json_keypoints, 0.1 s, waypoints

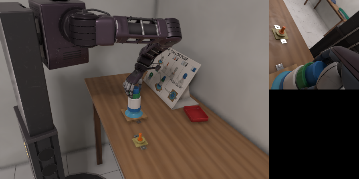R 352 -58 133, 0 1 -100, -97 -26 -1, 49, tips 14 9 105, 19 70 105, 4 71 105, -10 64 102, -23 66 91. Base. Camera -197 -795 637, 53 71 -47, 81 -58 3
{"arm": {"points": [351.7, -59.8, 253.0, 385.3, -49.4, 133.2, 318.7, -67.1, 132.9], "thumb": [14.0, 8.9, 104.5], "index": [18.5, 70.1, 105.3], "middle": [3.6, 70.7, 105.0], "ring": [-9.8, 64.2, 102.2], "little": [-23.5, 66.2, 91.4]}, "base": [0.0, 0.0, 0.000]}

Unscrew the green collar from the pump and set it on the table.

{"arm": {"points": [351.5, -58.2, 254.7, 365.8, -34.6, 134.7, 337.2, -81.7, 134.7], "thumb": [10.5, 23.6, 102.6], "index": [17.0, 62.3, 105.3], "middle": [3.1, 66.0, 104.9], "ring": [-9.8, 62.1, 102.2], "little": [-23.5, 67.1, 91.3]}, "base": [-0.1, 0.1, 0.000]}
